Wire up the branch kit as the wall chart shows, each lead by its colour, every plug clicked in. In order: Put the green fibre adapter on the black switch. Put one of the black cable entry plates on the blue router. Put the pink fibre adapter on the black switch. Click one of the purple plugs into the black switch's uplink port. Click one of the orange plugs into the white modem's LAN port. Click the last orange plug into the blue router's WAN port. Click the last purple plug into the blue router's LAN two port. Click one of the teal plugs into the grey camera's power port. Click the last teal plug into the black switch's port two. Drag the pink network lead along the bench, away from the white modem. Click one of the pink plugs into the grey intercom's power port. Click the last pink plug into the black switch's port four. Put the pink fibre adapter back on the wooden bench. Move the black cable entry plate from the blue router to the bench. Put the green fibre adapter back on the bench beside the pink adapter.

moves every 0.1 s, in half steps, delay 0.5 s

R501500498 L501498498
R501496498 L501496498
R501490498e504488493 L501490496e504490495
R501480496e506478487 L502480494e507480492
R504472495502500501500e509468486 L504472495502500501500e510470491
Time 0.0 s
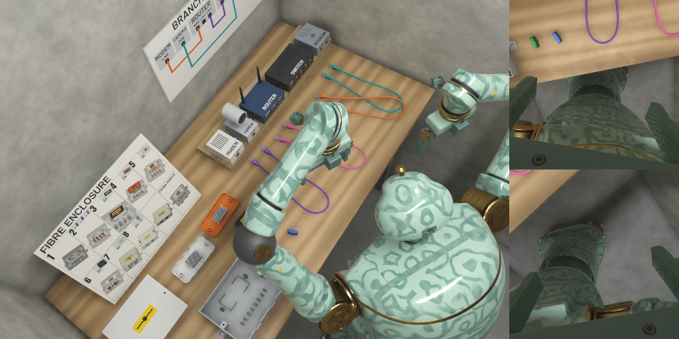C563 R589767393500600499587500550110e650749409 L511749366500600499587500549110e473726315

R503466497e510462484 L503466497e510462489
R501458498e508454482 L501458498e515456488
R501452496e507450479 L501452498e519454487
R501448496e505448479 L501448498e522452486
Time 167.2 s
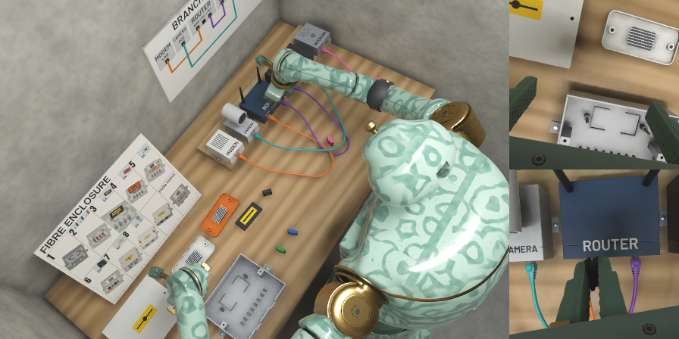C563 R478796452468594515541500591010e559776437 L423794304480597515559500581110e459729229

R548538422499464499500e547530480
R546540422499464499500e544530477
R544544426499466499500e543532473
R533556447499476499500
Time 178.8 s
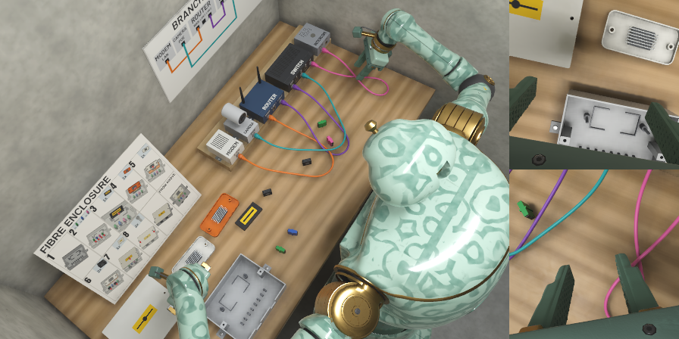C563 R548796476457590500500500600043e624774434 L423794304480597515559500581110e459729229

hold
hold
hold
hold
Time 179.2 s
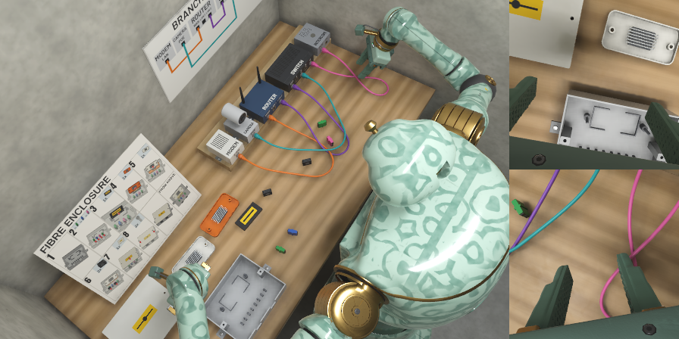C563 R549796477457590500501500600046e625774434 L423794304480597515559500581110e459729229

hold
hold
hold
hold
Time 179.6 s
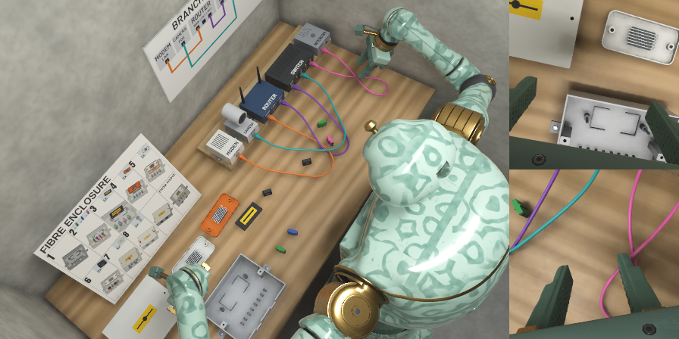C563 R549796477458591500501500600046e625774434 L423794304480597515559500581110e459729229

hold
hold
hold
hold
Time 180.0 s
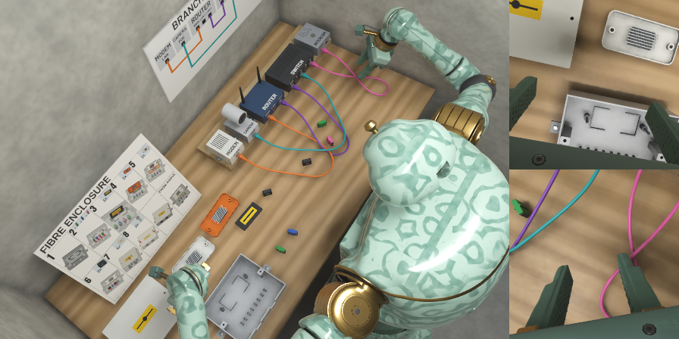C563 R549796477458591501501500600046e625774434 L423794304480597515559500581110e459729229

done
